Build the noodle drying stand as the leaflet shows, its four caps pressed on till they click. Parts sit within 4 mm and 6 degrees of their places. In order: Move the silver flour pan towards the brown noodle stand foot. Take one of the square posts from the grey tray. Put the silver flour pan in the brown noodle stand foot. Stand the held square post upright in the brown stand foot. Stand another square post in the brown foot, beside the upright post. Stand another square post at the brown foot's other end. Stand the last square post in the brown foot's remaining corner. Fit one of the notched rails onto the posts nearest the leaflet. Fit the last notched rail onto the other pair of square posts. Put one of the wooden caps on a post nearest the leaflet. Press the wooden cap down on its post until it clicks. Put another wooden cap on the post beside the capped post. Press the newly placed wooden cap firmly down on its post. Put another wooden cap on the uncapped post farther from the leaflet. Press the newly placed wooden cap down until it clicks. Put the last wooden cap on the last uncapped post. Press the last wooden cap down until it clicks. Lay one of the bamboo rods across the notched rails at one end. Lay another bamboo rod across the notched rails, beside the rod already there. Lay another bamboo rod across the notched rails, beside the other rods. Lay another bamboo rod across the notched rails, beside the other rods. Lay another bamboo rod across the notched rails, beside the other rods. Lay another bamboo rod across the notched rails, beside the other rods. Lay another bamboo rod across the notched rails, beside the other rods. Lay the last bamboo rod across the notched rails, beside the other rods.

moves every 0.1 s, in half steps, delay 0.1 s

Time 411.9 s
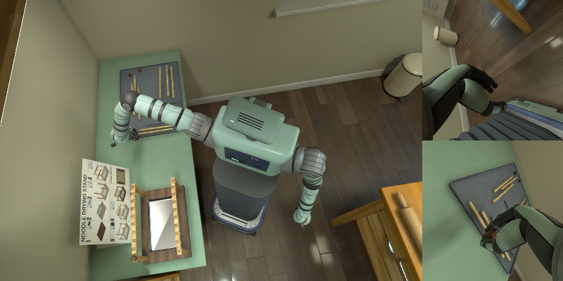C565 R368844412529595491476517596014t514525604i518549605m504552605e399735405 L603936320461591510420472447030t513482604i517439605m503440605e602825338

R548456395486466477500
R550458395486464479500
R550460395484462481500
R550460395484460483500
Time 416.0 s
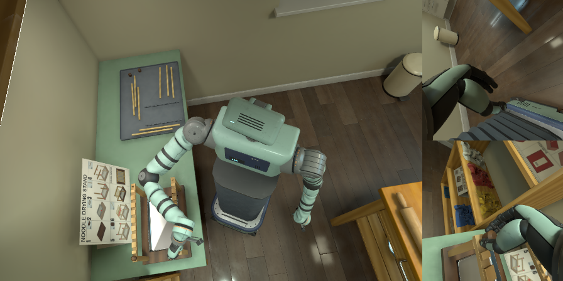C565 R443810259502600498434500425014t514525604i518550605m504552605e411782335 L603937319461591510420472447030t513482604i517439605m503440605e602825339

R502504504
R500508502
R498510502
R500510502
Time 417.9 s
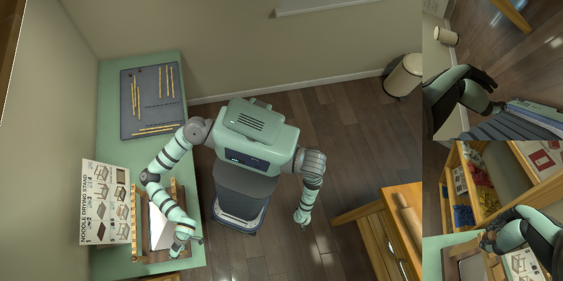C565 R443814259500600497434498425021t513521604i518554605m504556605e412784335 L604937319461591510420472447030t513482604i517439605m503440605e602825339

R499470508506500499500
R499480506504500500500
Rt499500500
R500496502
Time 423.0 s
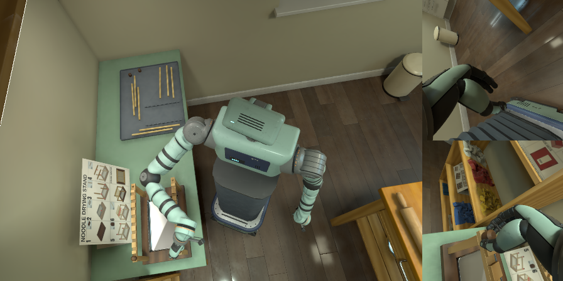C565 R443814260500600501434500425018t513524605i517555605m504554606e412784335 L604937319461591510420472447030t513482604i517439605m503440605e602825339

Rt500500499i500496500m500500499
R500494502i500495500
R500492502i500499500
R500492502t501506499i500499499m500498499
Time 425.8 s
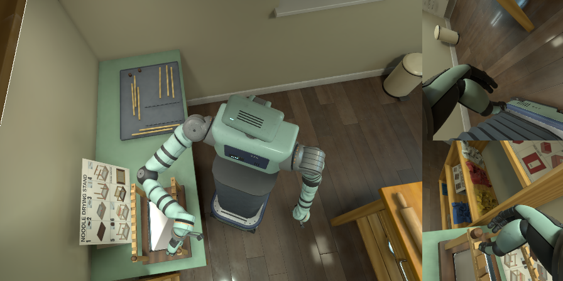C565 R442805266500600501434501425031t512518605i518561605m503562605e410778338 L603937326461591511420472447030t513482604i517439605m503440605e601825344

B459476500
B454473500
B449470501
B445468501
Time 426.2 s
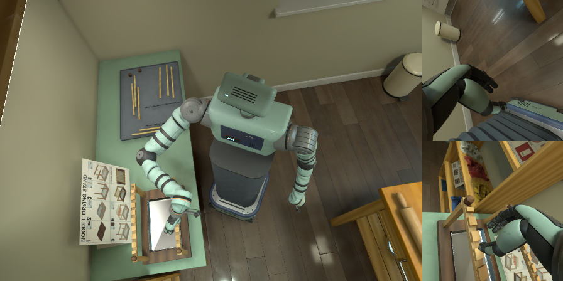C565 R439804288500600501434500425031t512518605i518561605m503562605e407778358 L599937349461591510420472447030t513482604i517439605m503440605e598825365

B443467501
B442466501
B442466501
B443466501
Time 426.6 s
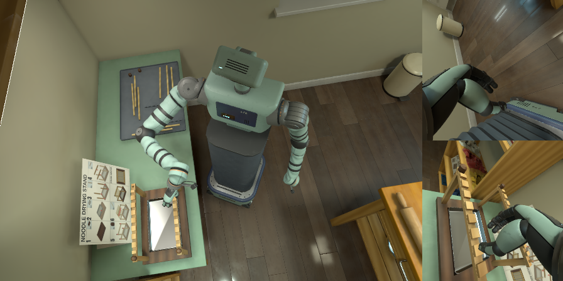C565 R435804317500600501434500425031t512518605i518561605m503562605e403779386 L595937378461591510420472447030t513482604i517439605m503440605e594825393

B445467501
B448470501
B453473500
B458476500
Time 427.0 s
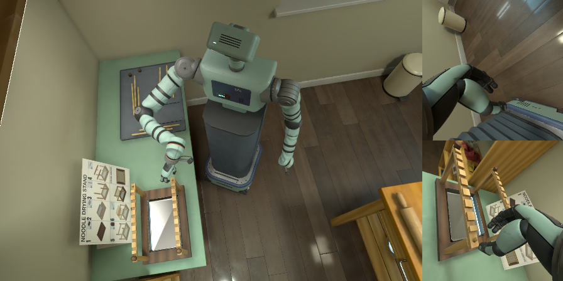C565 R430804345500600500435500424031t512518605i518561605m503562605e399779414 L590936406461592510420472447030t513482604i517439605m503440605e590825422

B464479501
B472483501
B480488500
B487492500
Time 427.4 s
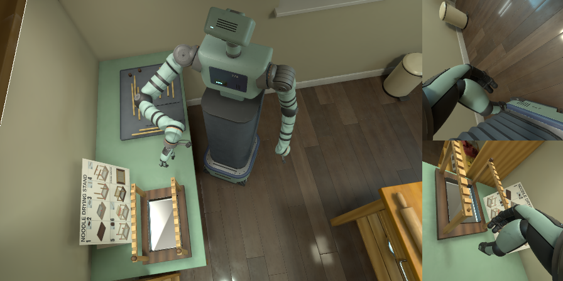C565 R428804362500600500435500424031t512518605i518561605m503562605e396779432 L588936423461592510420471447030t513482604i517439605m503440605e587825440

hold
hold
hold
hold
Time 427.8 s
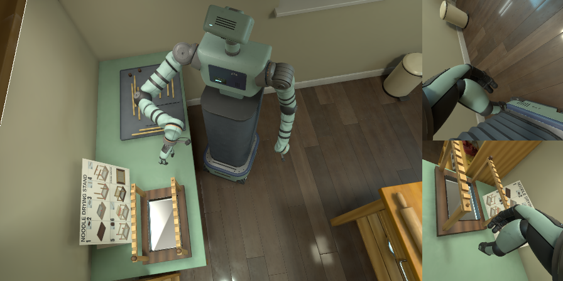C565 R428805364500600501435500424031t512518605i518561605m503562605e395779436 L587937425461591510420472447030t513482604i517439605m503440605e586825444

hold
hold
R485504532505508493500
R469514555511516489500
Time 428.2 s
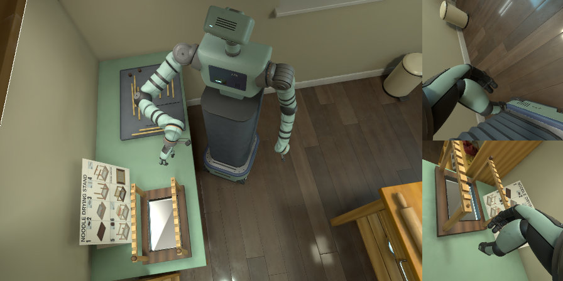C565 R427805364501600501434501425031t512518605i518561605m503562605e395779436 L587937425461591510420472447030t513482604i517439605m503440605e586825444

R457518575517522484500
R451522591520526480500
R446526600520530480500
R442528604522534480500
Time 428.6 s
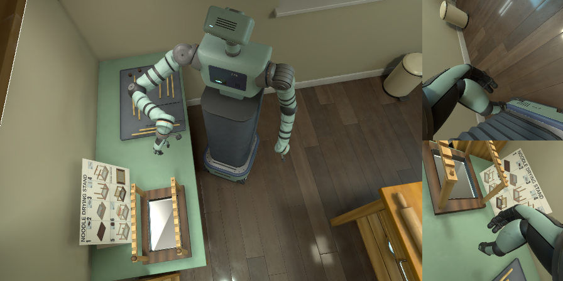C565 R418810382515598512423519439031t512518605i518561605m503562605e387777448 L587937425461591510420472447030t513482604i517439605m503440605e586825444

R442528606522534480500e463480594
R444528606520534480500e470480600
R444530606520536482500e476472601
R442530606519538484500e484466600
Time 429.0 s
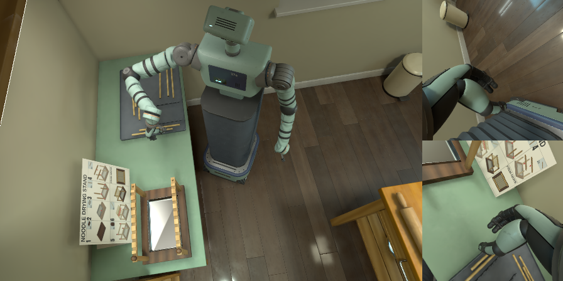C565 R406817405534592519415539465031t512518605i518561605m503562605e378772469 L587937425461591510420472447030t513482604i517439605m503440605e586825444

R442528606517538488500e490458601
R444530608517538490500e497454595
R444528608517540490500e504446584
R444528606515540492500
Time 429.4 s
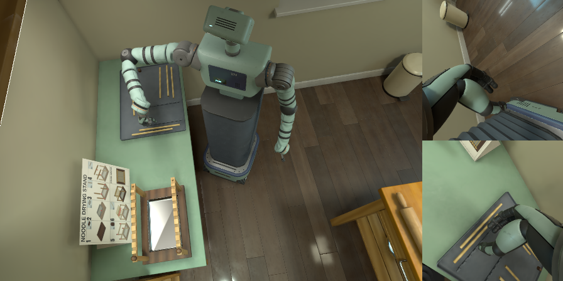C565 R394824429548586518413550496031t512518605i518561605m503562605e376764491 L587937425461591510420472447030t513482604i517439605m503440605e586825444

R446528604514538497500
R446528606514538499500
R446526606514538501500
R448526606512538503500
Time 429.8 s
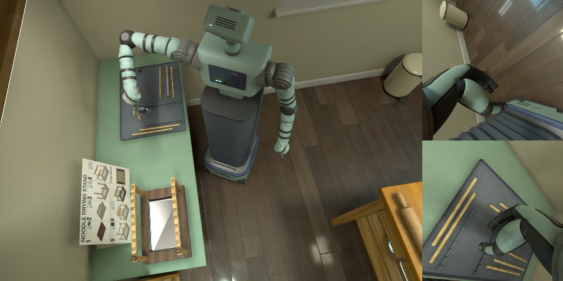C565 R382831452556582510419552527031t512518605i518561605m503562605e379748506 L587936425461591510420472447030t513482604i517439605m503440605e586825444

R448528606513538505500
R448526604513538507500
R448526604511536511500
R448526604511536513500
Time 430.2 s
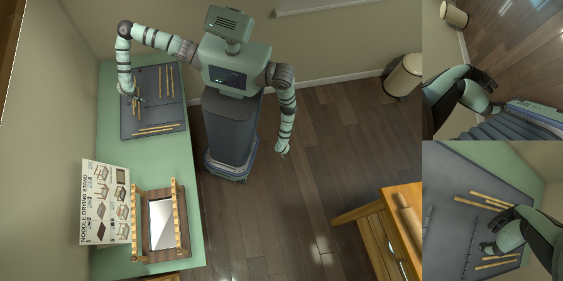C565 R370838476555584501429545554031t512518605i518561605m503562605e382733506 L587936425461591510420472447030t513482604i517439605m503440605e586825444

R450526605512534515500
R450526605510532517500
R450526603510532519500
R452526603510530521500
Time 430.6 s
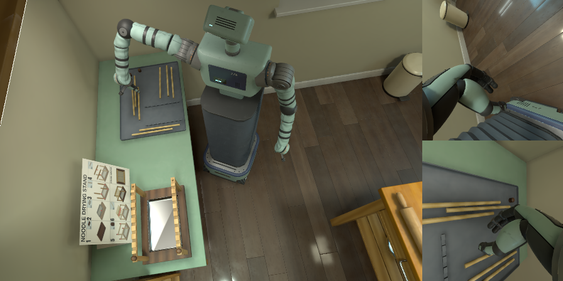C565 R358844499544589494442533574031t512518605i518561605m503562605e382732507 L587936425461591510420472447030t513482604i517439605m503440605e586825444

R452528603510528523500
R452528603511526525500
R454528603511524525500
R454528601511524527500
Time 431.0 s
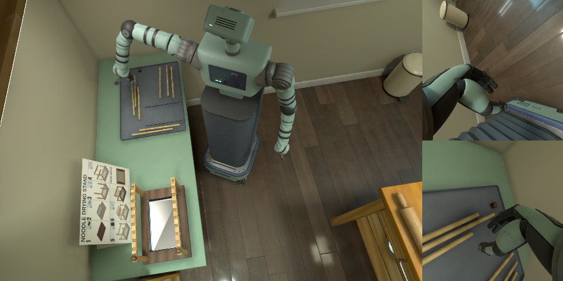C565 R346851523527596493455519587031t512518605i518561605m503562605e383740514 L587936425461591510420472447030t513482604i517439605m503440605e586825444

R455526597511520529500
R459526591509516527500
R465522576509514525500
R474520559508510521500
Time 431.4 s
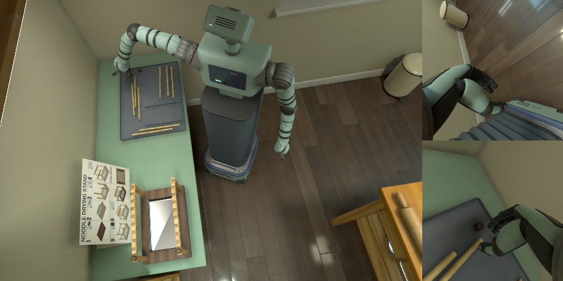C565 R335857544508600497466505594031t512518605i518561605m503562605e385752521 L587936425461591510420472447030t513482604i517439605m503440605e586825444

R487524531505506512500
R497526506
R501518494
hold
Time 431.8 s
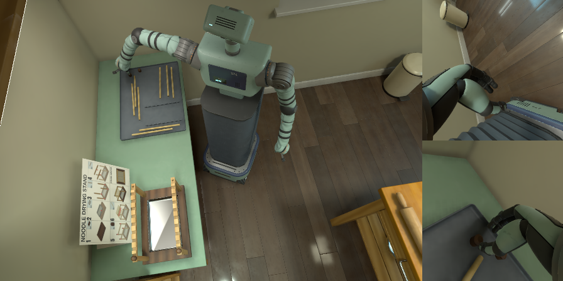C565 R332863551501600500470501595031t512518605i518561605m503562605e387761524 L587936425461591510420472447030t513482604i517439605m503440605e586825444

hold
hold
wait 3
R502496496
hold
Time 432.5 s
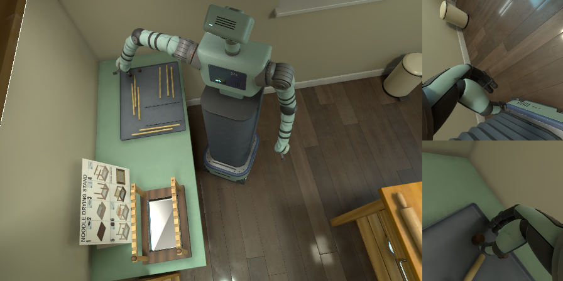C565 R332863550500600500469500595031t512518605i518561605m503562605e387762524 L587936425461591510420472447030t513482604i517439605m503440605e586825444

hold
hold
R502506498t500502500i500499500m500499500
R502516498t501507499i500497500m500497499
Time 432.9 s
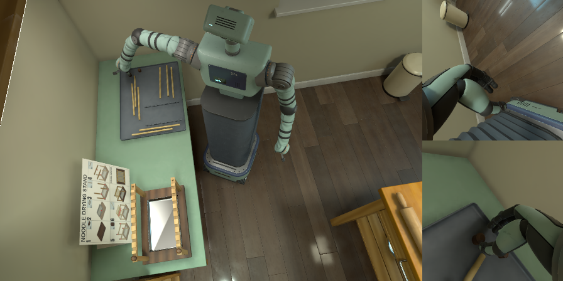C565 R332863550500600500469500595031t512518605i518561605m503562605e387762524 L587936425461591510420472447030t513482604i517439605m503440605e586825444

R500522498500498502500t500502500i500499500m500499500
R500526496t500499500m500499500
R500522498
R500516498
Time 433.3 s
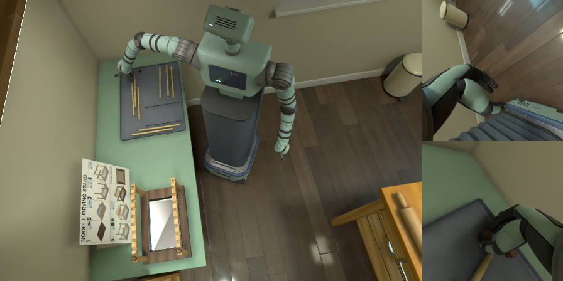C565 R332869550500600500469500595027t513520604i518560605m503560605e388768523 L587936425461591510420472447030t513482604i517439605m503440605e586825444

R500508498
hold
R502498498
hold
Rt501506500i500493500m500494500
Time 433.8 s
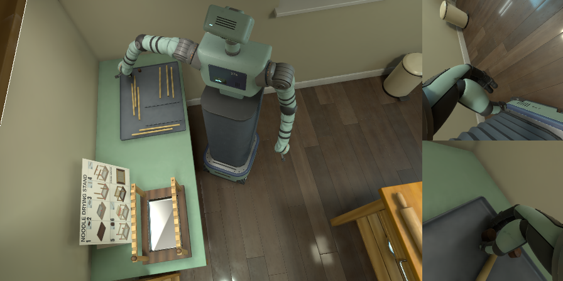C565 R332871550500600500469500595028t512519604i518560605m503560605e389772523 L587936425461591510420472447030t513482604i517439605m503440605e586825444

Rt501511500i500492500m500490500
Ri500489500m500491500
Rt501506500i500495500m500497500
Rt501506499i499497500m500498500
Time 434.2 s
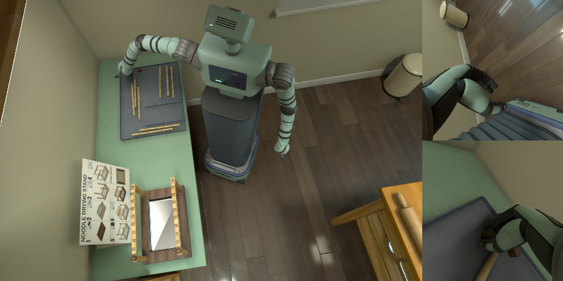C565 R332871549500600500469500595016t513523605i518553606m503552606e389772523 L587937425461591510420472447030t513482604i517439605m503440605e586825444

Rt501506499i499497499
Ri499497498
Ri499496498
Ri499496498
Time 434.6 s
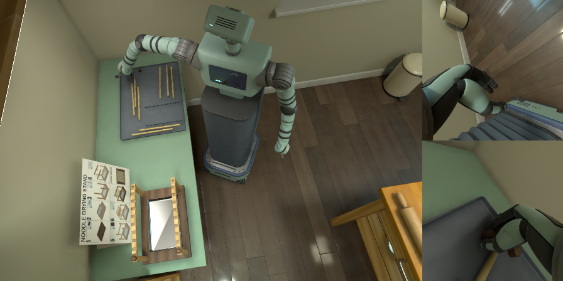C565 R332871550500600499469500595016t513523606i517552605m503551606e389772523 L587937425461591510420472447030t513482604i517439605m503440605e586825444

Ri500496498
Ri501496499
hold
Ri501496500
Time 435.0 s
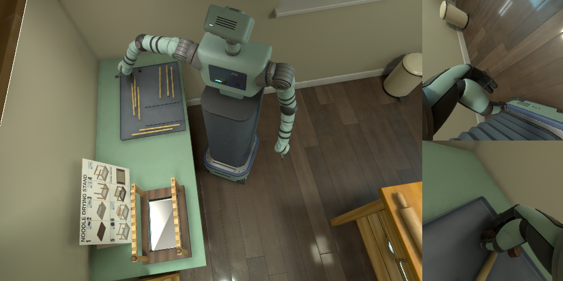C565 R332871550500600499469500595016t513523606i518552605m503551606e389772523 L587937425461591510420472447030t513482604i517439605m503440605e586825444

Ri501496501
hold
Ri499497500
Ri498497498
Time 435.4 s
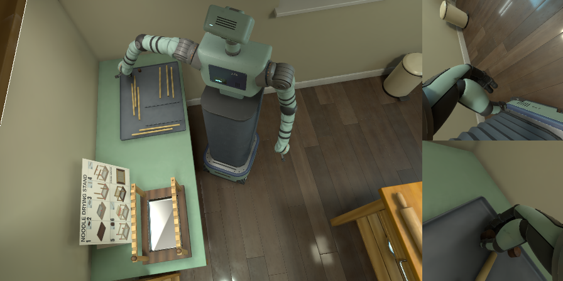C565 R332871550500600500469500595016t513523606i519551606m503551606e389772523 L587937425461591510420472447030t513482604i517439605m503440605e586825444

R500496500i497500498
R502490500i496503498
R502478500i497502498
R500462498i499500498m500498499
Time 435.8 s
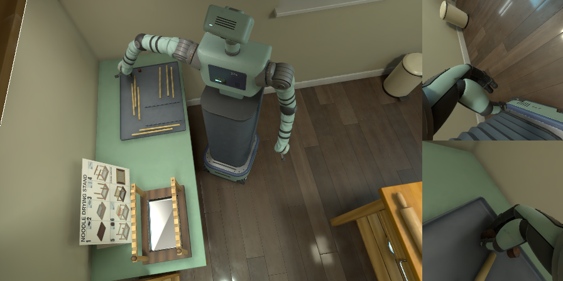C565 R332870550500600500469500595016t513524605i516554605m503552606e389771523 L587936425461592510420472447030t513482604i517439605m503440605e586825444

R502450498i502496499
R502448498i504493500
R502464498t499504499i504490500
Ri503490500
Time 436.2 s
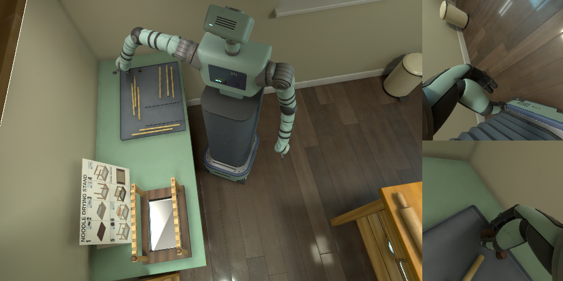C565 R332861550499600500468500595015t514525605i518554605m503551606e387760524 L587936425461591510420472447030t513482604i517439605m503440605e586825444

hold
hold
R513488473497496494500
R526478443495492488500i495502499
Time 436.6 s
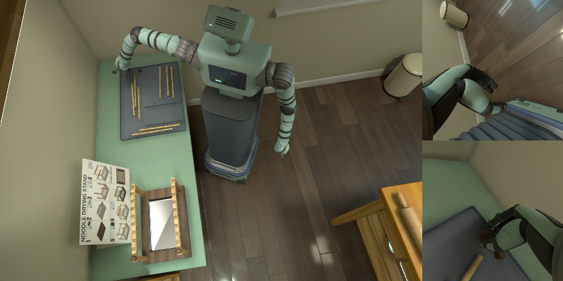C565 R332860549500600499468501595015t512523605i522550606m503550605e387759524 L587936425461592510420472447030t513482604i517439605m503440605e586825444

R534470422494490482500i496507499
R541468407494488480500i495510499
R544468397494486479500i494506498
R543468391494484479500t500503499i496500498m500498499
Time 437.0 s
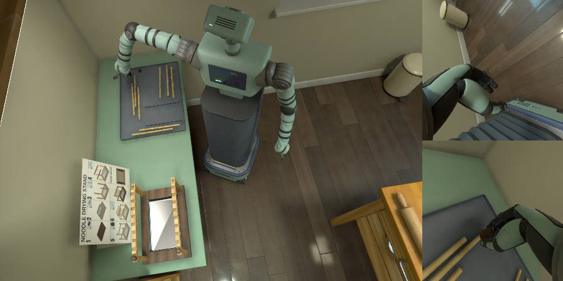C565 R340854531512599496461509592016t513526605i517558605m503551605e384748519 L587936425461591510420472447030t513482604i517439605m503440605e586825444

R541468389492482481500i501495500m500499500
R541470387492482483500t500501500i503494501
R541470387494480482500i503495501
R539470388492478483500
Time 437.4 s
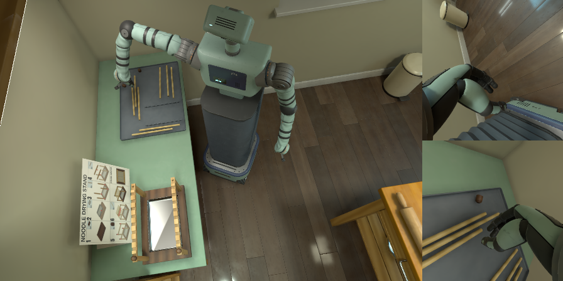C565 R350848507526596494451519585011t513529604i516555605m503549605e382738512 L587936425461592510420472447030t513482604i517439605m503440605e586825444

R539472386492480485500
R539472384493478487500
R537472386493478489500
R537472388493478491500
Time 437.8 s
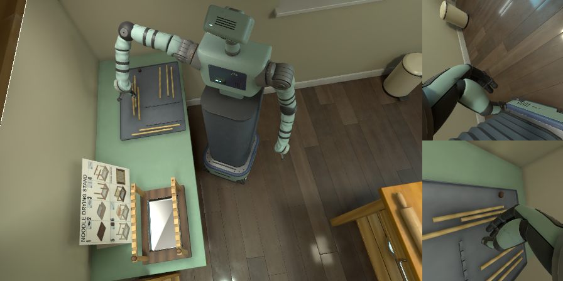C565 R358842482537593494439528574009t513529604i517552605m503549605e381738509 L587936425461591510420472447030t513482604i517439605m503440605e586825444

R539474388493476493500
R537474386493476493500
R537474388493476495500
R539474388493476495500
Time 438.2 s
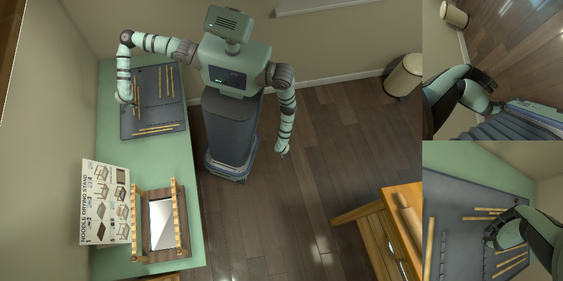C565 R366837457543590498429535561009t513529604i517552605m503549605e379748507 L587936425461591510420472447030t513482604i517439605m503440605e586825444

R539474388494476497500e489566447
R541472387494474499500e492562437
R541472389494474499500
R543472389492474501500
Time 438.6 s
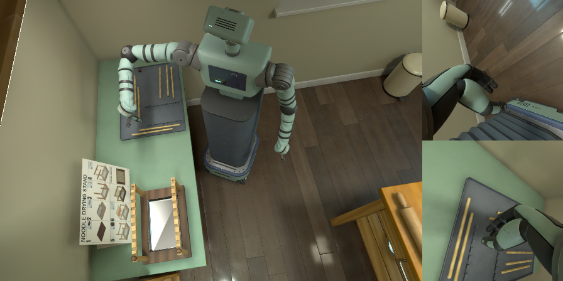C565 R375831432544590502419539544009t513529604i517552605m503549605e377762495 L587936425461592510420472447030t513482604i517439605m503440605e586825444

R545474389492472503500
R545472391492472503500
R548470393490472505500e515528410
R550470395491472507500e521524409
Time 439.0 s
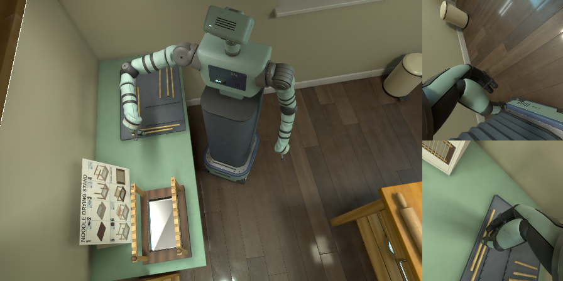C565 R384826408542591507411539524009t513529604i517552605m503549605e377770475 L587936425461591510420472447030t513482604i517439605m503440605e586825444

R552470394491472507500e527518407
R554470396491472509500e533514408
R556470400489472511500e539512410
R560468401489470513500e544508415
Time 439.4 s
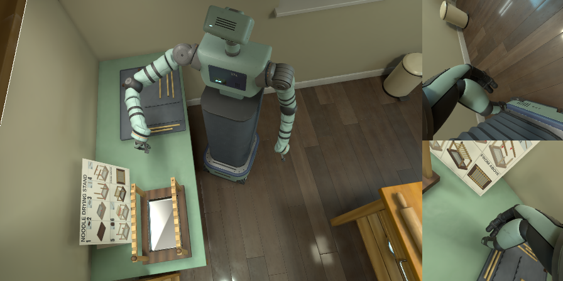C565 R395820384534593510406534501009t513529604i517552605m503549605e383774454 L587936425461591510420472447030t513482604i517439605m503440605e586825444

R565468405487470515500e550506417
R567466407488470517500e555502422
R572466412486470521500e559500428
R576468418484470522500
